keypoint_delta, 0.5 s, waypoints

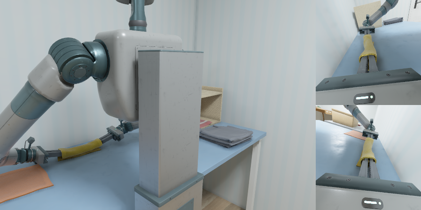R -372 530 1272, -71 26 -65, -69 -13 71, 6. L -504 530 1141, 68 23 70, 71 5 -71, 5. Base. Camera 563, 0 22 98, 100 -1 0

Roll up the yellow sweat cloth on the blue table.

R509494485483522526492510516 L506501495490506509496501502 B500500500
